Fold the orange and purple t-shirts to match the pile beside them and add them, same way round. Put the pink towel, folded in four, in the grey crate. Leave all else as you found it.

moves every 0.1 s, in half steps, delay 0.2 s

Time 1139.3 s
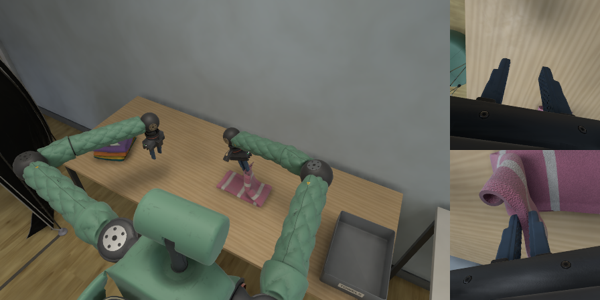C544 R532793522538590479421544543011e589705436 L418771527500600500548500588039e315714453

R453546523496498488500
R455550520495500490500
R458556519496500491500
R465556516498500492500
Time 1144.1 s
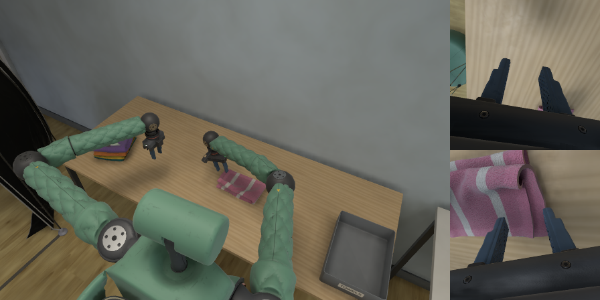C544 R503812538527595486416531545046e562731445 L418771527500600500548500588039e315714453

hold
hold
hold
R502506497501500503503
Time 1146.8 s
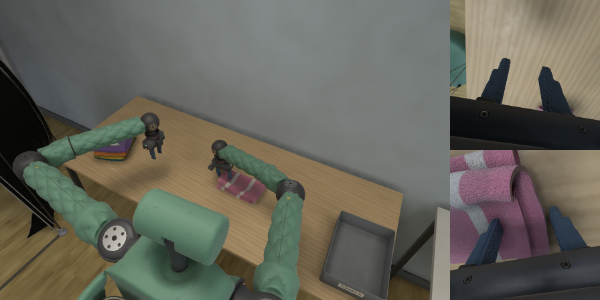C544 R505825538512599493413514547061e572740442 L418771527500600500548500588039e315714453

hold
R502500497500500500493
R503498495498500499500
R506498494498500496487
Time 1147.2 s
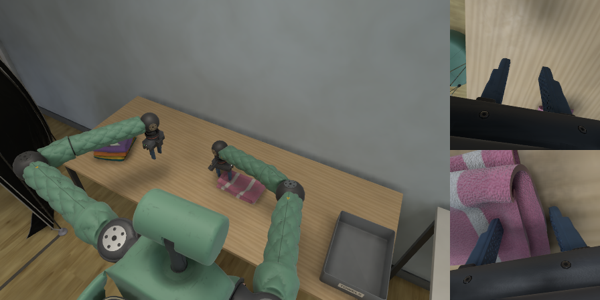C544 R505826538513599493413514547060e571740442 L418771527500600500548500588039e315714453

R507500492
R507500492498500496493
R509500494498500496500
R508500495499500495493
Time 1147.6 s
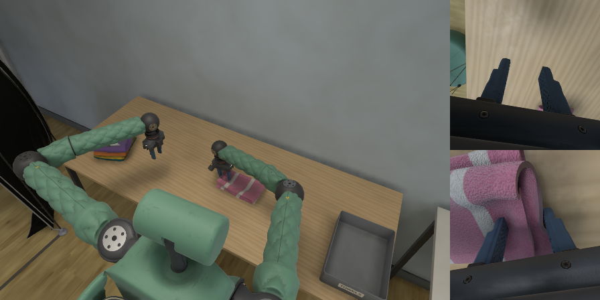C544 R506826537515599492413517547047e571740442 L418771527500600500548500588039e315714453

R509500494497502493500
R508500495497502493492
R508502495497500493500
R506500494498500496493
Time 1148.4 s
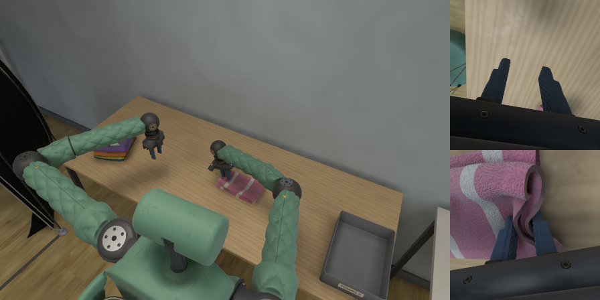C544 R508826536522597488415525546020e568739443 L418771527500600500548500588039e315714453

R506500494
R505502496500500500495
R503504495500500500495
R502502497500500500495
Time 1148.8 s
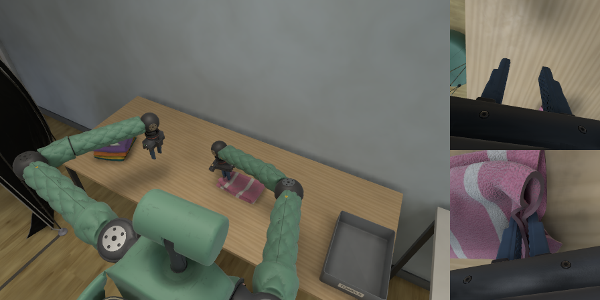C544 R509826536522597488415525546010e570738442 L418771527500600500548500588039e315714453

R502502497
hold
hold
hold
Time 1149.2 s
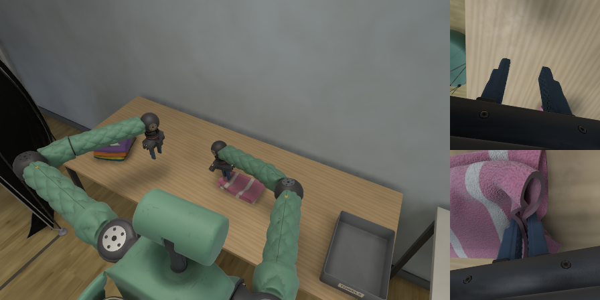C544 R509826535522597488415525546009e570738442 L418771527500600500548500588039e315714453

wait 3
R502496497501500503500
R505488496502500504500
R506478494504500505500
R507468492502502504500
R509460494501502505500
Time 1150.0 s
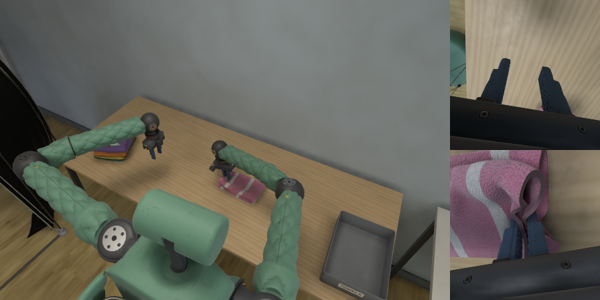C544 R510825535521597489415524546009e571738442 L418771527500600500548500588039e315714453

R510456492501500505500
R512456491502500504500
R511458490502500504500
R507474492
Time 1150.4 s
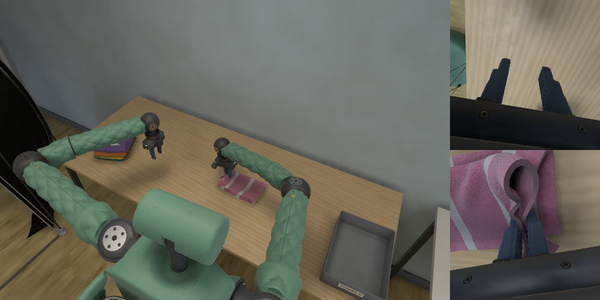C544 R511818534518598490414520547009e577734441 L418771527500600500548500588039e315714453

hold
hold
hold
hold
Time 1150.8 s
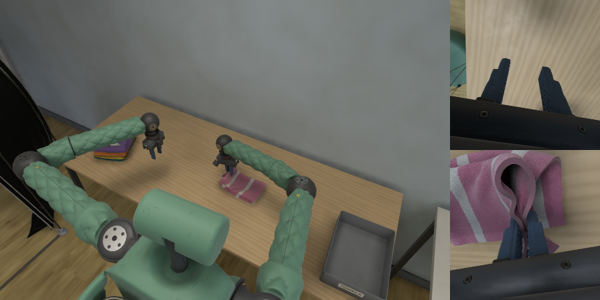C544 R513813533516598491414519547009e580732440 L418771527500600500548500588039e315714453

hold
hold
R498504499499500497500
R496514500499500495500
R492526502497500493500
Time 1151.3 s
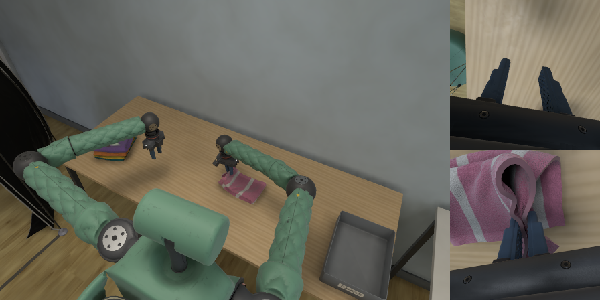C544 R513813534516598491414519547009e580732440 L418771527500600500548500588039e315714453

R493530503496500491500
R492532502496500491500
R492528502497500493500
R493524500499500495500
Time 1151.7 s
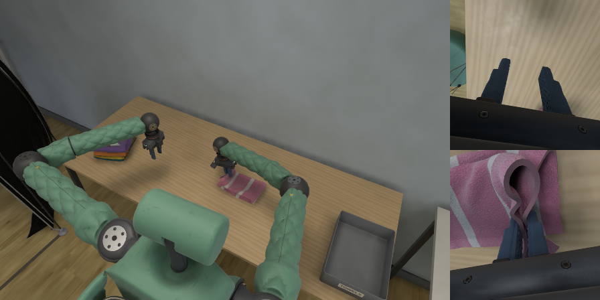C544 R511819535522597488415525546009e574734442 L418771527500600500548500588039e315714453

R496516500498500496510
R498506499499500497507
R498500499
hold
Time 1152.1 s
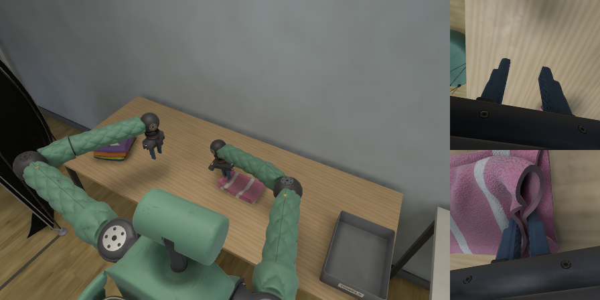C544 R510824535525596486416529546019e569737443 L418771527500600500548500588039e315714453

R499496497500500500512
R496496500
R492494502500500500524
R489494503
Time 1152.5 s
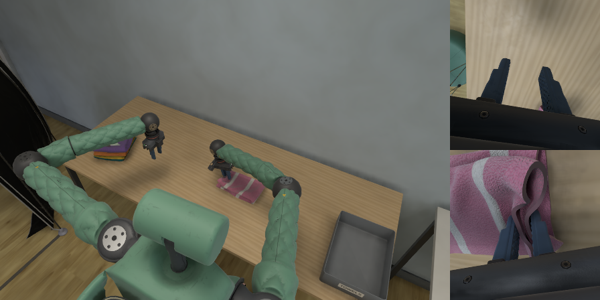C544 R509824536525596486416529546016e568737443 L418771527500600500548500588039e315714453

R491492504500500500514
R491492504
R489492503
R492494502
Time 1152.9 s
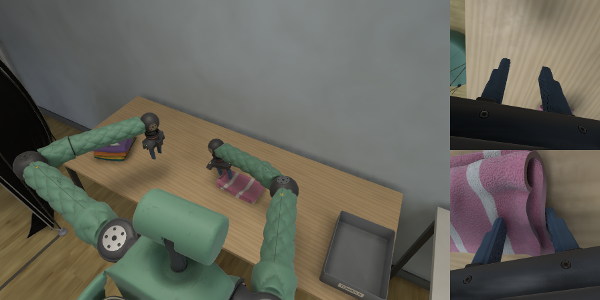C544 R507824537525596486416529546050e565737444 L418771527500600500548500588039e315714453

R496492500502500501500
R498480499502500504500
R499462497505500508500
R504446493505500510500
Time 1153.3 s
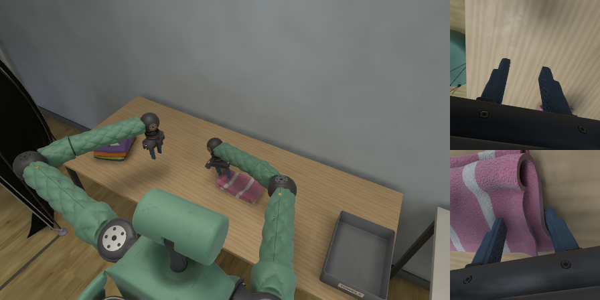C544 R505823538525596486416528546050e563737444 L418771527500600500548500588039e315714453

R514438488506500513500
R535442477509500517500
R554450465510500518500
R567466459509500517500
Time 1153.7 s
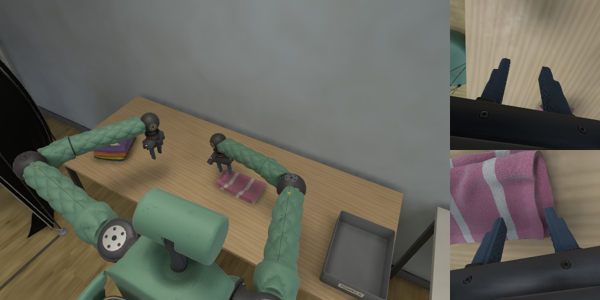C544 R507812536517598491414520547050e571732443 L418771527500600500548500588039e315714453

R574480456509500517500
R576490455507500516500
R576494455508500514500
R575494454508500514500
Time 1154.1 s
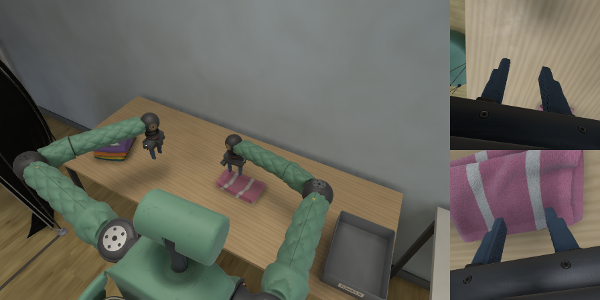C544 R521806528505600498412505548050e595729433 L418771527500600500548500588039e315714453

R575496454507500516500
R576504455507500516500
R573514457506500513500
R562520463506500513500
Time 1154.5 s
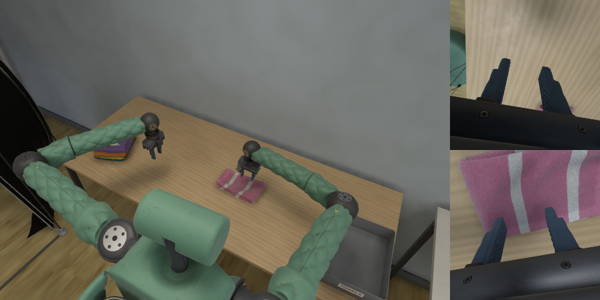C544 R537806519494600503412493547050e615731420 L418771527500600500548500588039e315714452

R549524469505500510500
R539522474505500508500
R528516482503500507500
R514506488
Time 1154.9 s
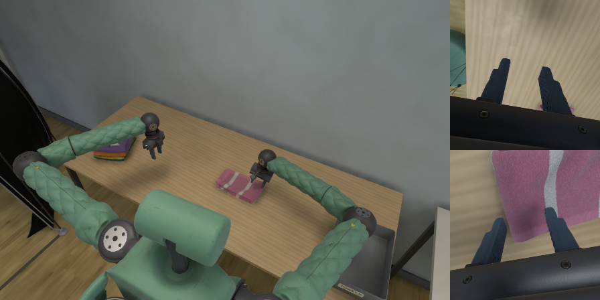C544 R549811512486599508413484547050e628736407 L418771527500600500548500588039e315714452

R506500494
hold
hold
R499506497
R499516497500500500497
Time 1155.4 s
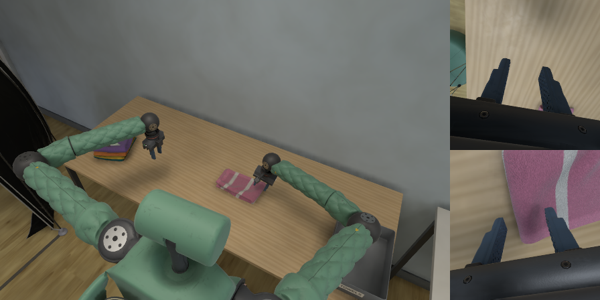C544 R552813511484598509414482547050e632739402 L418771527500600500548500588039e315714452

R499528497
R497534498502500501496
R497536498
R497534498501500503500
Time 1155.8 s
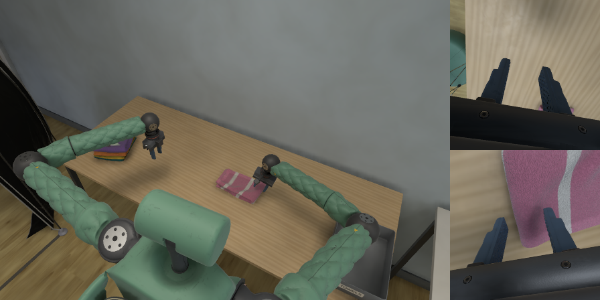C544 R551816511484598508414482547047e631740403 L418771527500600500548500588039e315714452

R497524498
R498518496502502501500
R499508497
R501502498502500501500
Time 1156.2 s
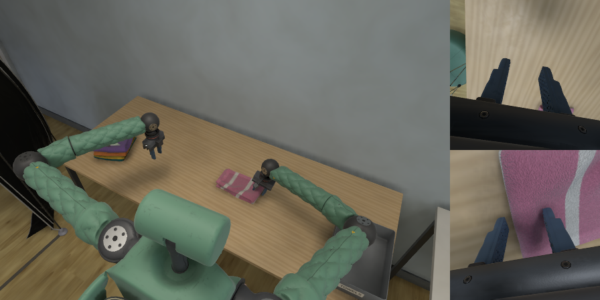C544 R550824511483598509414481547046e630745402 L418771527500600500548500588039e315714452

hold
hold
hold
hold
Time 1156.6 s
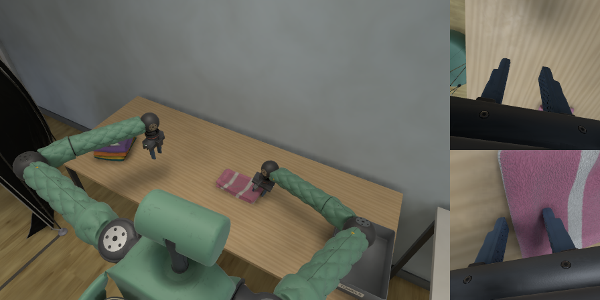C544 R550825511482598510414480547046e630746402 L418771527500600500548500588039e315714452

R501498498
R499502497
R499504497
R499504497
R500502500
R498502499
R499502497
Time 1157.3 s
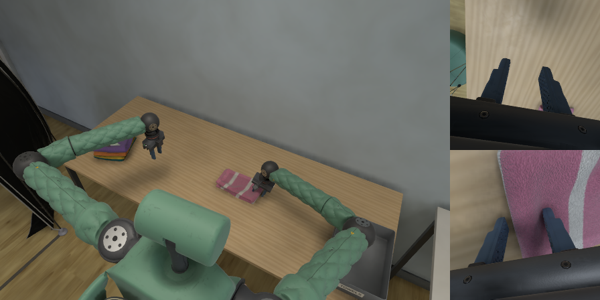C544 R550826511482598510414480547046e630746402 L418771527500600500548500588039e315714452

R499502497500500500492
R498500499501500503500
R496500500502500504487
R496502500502500504500
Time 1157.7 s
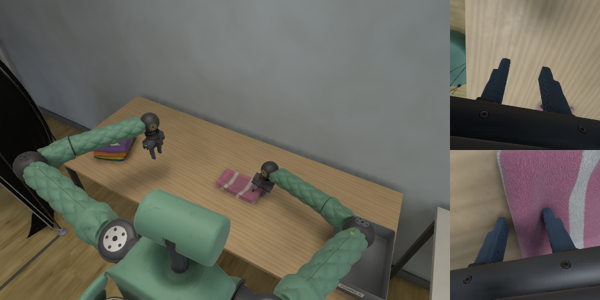C544 R550827511482598510414479547045e630747402 L418771527500600500548500588039e315714452

R496502500501500503492
R494502499
R494502499500500500492
R493504500
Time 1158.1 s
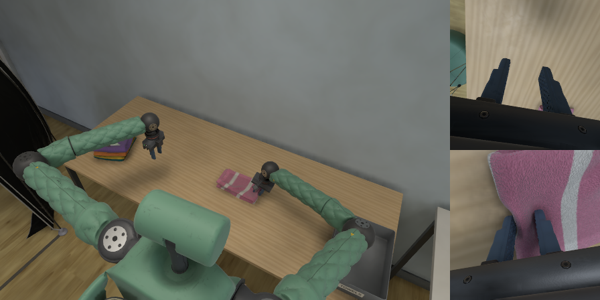C544 R549826512479597511415476547026e630748402 L418771527500600500548500588039e315714453

R493504500500500500492
R494504499
R494504499500500500492
R494504499
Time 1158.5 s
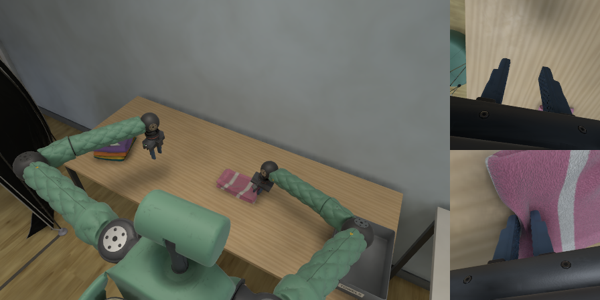C544 R548826513479597511415476547016e629748403 L418771527500600500548500588039e315714453

R495504497500500500494
R496504495500500500494
R498506496500500500495
R499506495500500500495
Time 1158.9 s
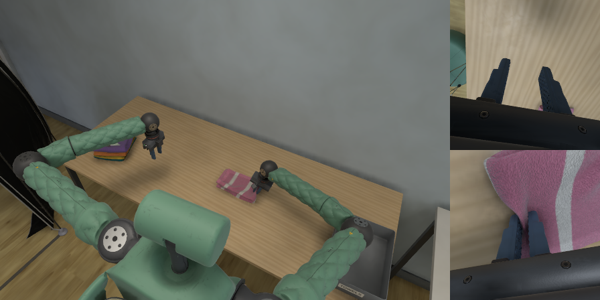C544 R547826513479597512415476547010e629748403 L418771527500600500548500588039e315714453

R499504495500500500495
hold
hold
hold
hold
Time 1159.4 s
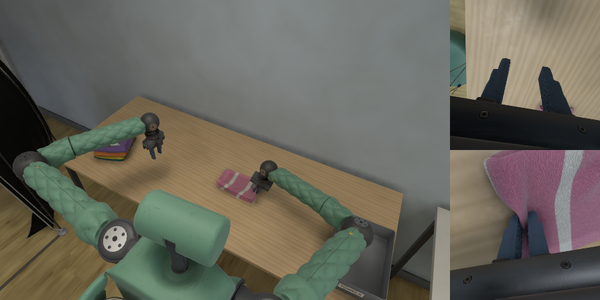C544 R547825513479597512415476547010e629748403 L418771527500600500548500588039e315714453

hold
R497496493497500501500
R494488494
R494476494497498498500
R495464497498498496500
R496454500499500495500
R496452500499500495500
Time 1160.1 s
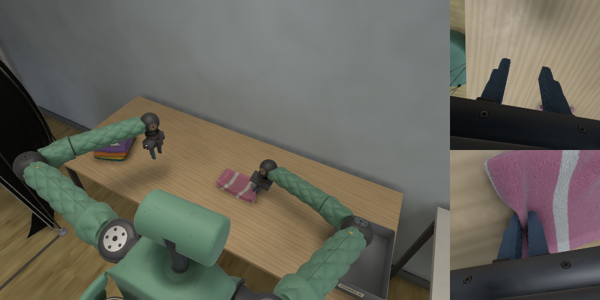C544 R547823513480597510415477547009e629746404 L418771527500600500548500588039e315714452

R496450500496500495500
R495454501496500495500
R497470501
R499488497
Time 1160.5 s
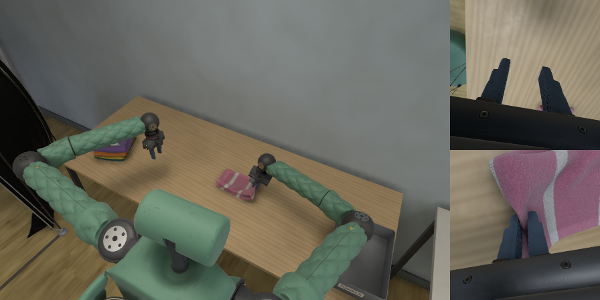C544 R546814513483598509414481547009e628741406 L418771527500600500548500588039e315714452

hold
hold
hold
hold
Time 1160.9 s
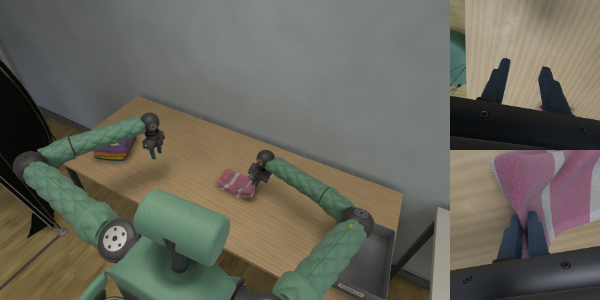C544 R545811513484598508413483547009e628738407 L418771527500600500548500588039e315714452

hold
R496482500499500497500
R491464504
R484446507499500495500
R481434507497500493500
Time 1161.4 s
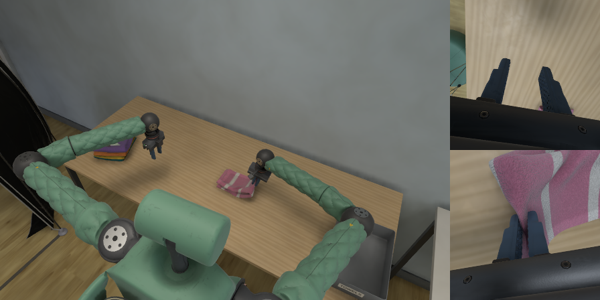C544 R544809514485599507413484547009e627738407 L418771527500600500548500588039e315714452

R481420507497500493500
R487410506497500493500
R493408500497502493500
R499408497497502493500
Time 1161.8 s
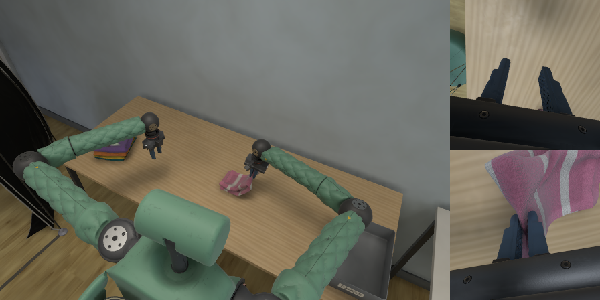C544 R541795516489599506413488547009e624730412 L418771527500600500548500588039e315714452

R503404495497504493500
R504404493497506493500
R508408491496508495500
R514410488496510495500
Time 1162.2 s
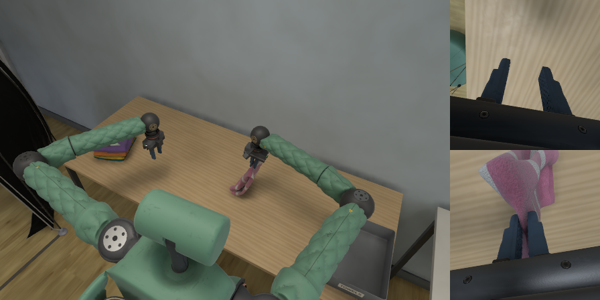C544 R541776516494600504413493549009e623719414 L418771527500600500548500588039e315714452

R531414479496514495500e504452493
R545424471498518496500e516458482
R558432465498520496500e523464474
R563444461498520496500
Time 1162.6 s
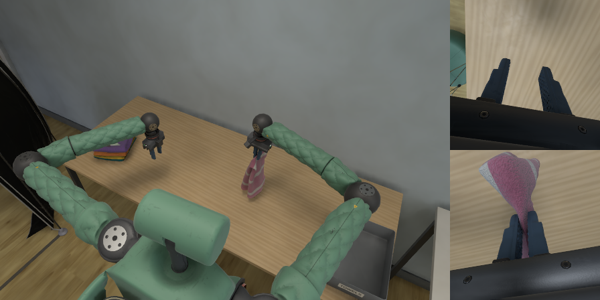C544 R545758513498600502418497557009e624708413 L418771527500600500548500588039e315714452

R567450459498520496500
R571458456497522498500
R576466455498524499500
R577474453500526500500
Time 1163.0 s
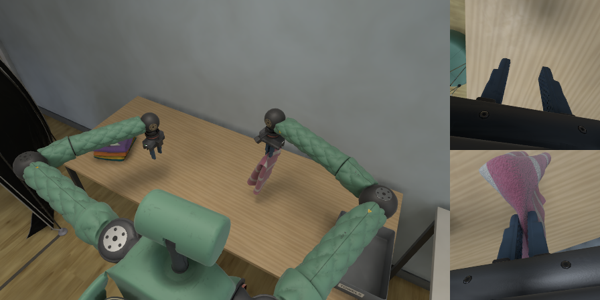C544 R558747505500600501427500568009e632701404 L418771527500600500548500588039e315714452

R579478454500528500500
R577480453498530499500
R576484455498530499500e533496450
R577486453500530500500e532494447
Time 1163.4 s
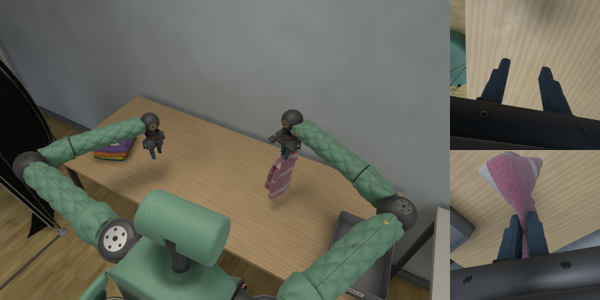C544 R574742496500600500441500581009e642699391 L418771527500600500548500588039e315714452

R580486453500530500500
R580488453500530500500
R579488454500530500500
R581490455500532500500
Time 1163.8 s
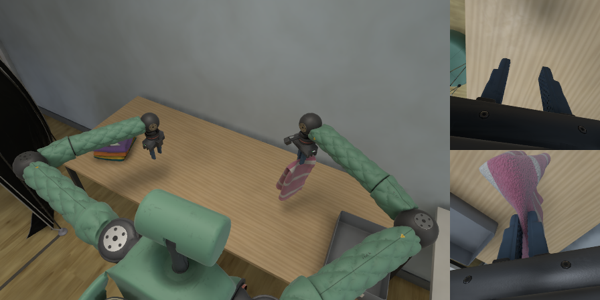C544 R591740487500600500459500591009e650697377 L418771527500600500548500588039e315714452

R579492454500530500500
R580492453500530500500e521500445
R580494453500528500500
R581494451500530500500
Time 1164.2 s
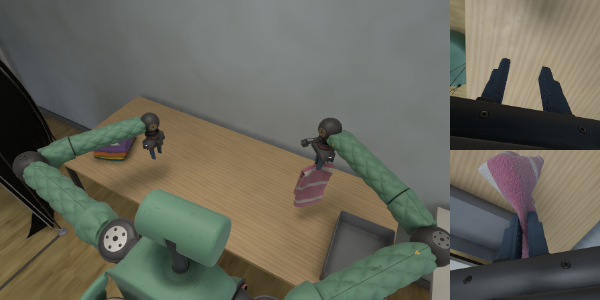C544 R607739478500600500480500598009e656698364 L418771527500600500548500588039e315714452

R580496453500528500500
R579498454498526499500
R579498454498526499500
R579498454501526498500e511506455
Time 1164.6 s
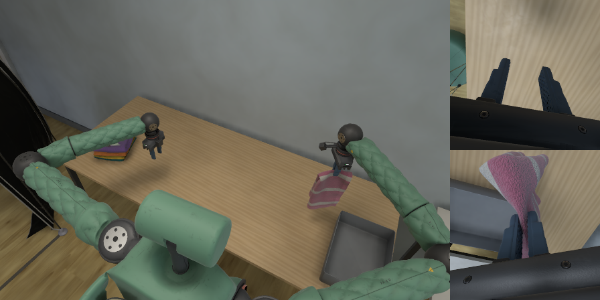C544 R624738469500600500500500600009e661699350 L418771527500600500548500588039e315714452

R579498454501526498500e510504452
R580498453500526500500e509508454
R580500453500526500500e508510456
R580502453500526500500e506508459
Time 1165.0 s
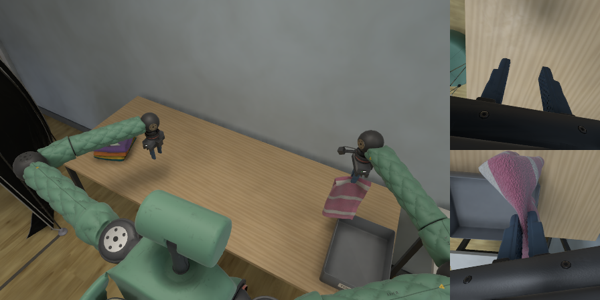C544 R640738460501600500519500598009e664700337 L418771527500600500548500588039e315714452

R580502453500526500500e505508461
R577504453500524500500e505512465
R570504458500520500500e503508472
R558504465500518500500
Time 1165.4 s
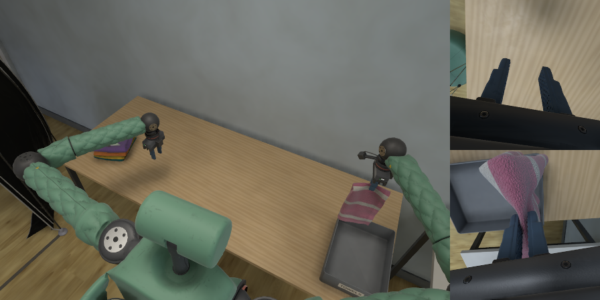C544 R657739450500600500536500593009e665702326 L418771527500600500548500588039e315714452

R546502474501514498500
R533500480501510498500
R517498487
hold
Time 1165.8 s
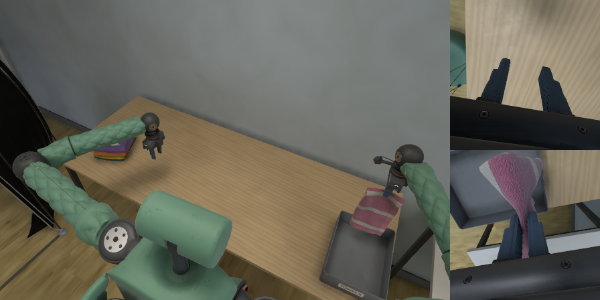C544 R669740444501600500547500589009e666703319 L418771527500600500548500588039e315714452

R499498497
hold
hold
hold
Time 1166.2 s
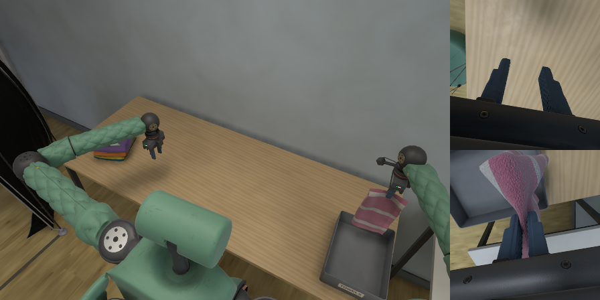C544 R670741443501600500548499588009e666703317 L418771527500600500548500588039e315714452

hold
hold
hold
hold
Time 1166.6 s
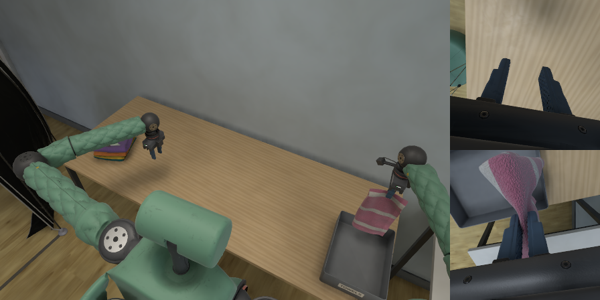C544 R670741443501600500548499588009e666703317 L418771527500600500548500588039e315714452

hold
hold
hold
hold
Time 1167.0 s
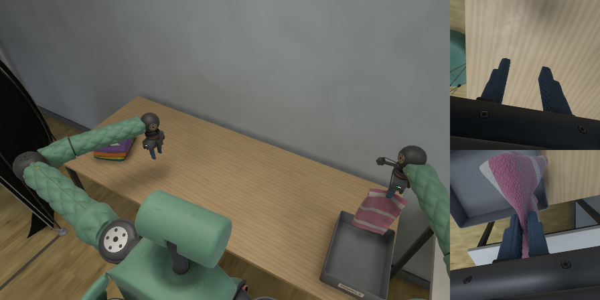C544 R670741443501600500548499588009e666703317 L418771527500600500548500588039e315714452

hold
hold
hold
hold
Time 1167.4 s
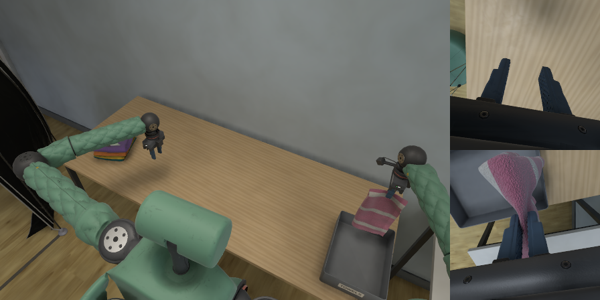C544 R670741443501600500548499588009e666703317 L418771527500600500548500588039e315714452

hold
hold
hold
hold
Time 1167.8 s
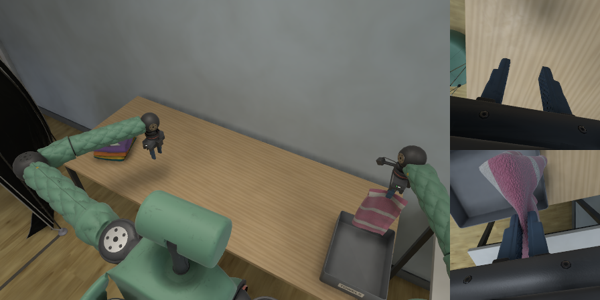C544 R670741443501600500548499588009e666703317 L418771527500600500548500588039e315714452

hold
hold
hold
hold
